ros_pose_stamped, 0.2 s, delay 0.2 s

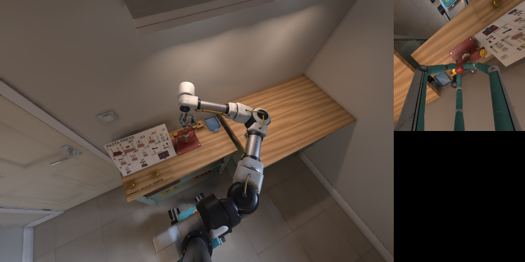R 538 -226 350, 0 0 -100, 92 40 0, 18, tips 0 -15 198, 13 8 199, -14 7 199. Camera 38 -38 1212, 44 -21 -87, -44 -90 0
pose: {position: {x: 0.5380, y: -0.2260, z: 0.3501}, orientation: {x: -0.547, y: -0.837, z: 0.001, w: 0.002}}
gripper: {position: 0.0181}
thumb: {thumb_x: 0.0000, thumb_y: -0.0151, thumb_z: 0.1985}
index: {index_x: 0.0133, index_y: 0.0080, index_z: 0.1988}
middle: {middle_x: -0.0138, middle_y: 0.0075, middle_z: 0.1988}

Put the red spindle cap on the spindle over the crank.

pose: {position: {x: 0.5804, y: -0.2049, z: 0.3462}, orientation: {x: -0.507, y: -0.862, z: 0.001, w: 0.001}}
gripper: {position: 0.0034}
thumb: {thumb_x: 0.0000, thumb_y: -0.0071, thumb_z: 0.1960}
index: {index_x: 0.0009, index_y: 0.0011, index_z: 0.1939}
middle: {middle_x: -0.0006, middle_y: 0.0007, middle_z: 0.1942}
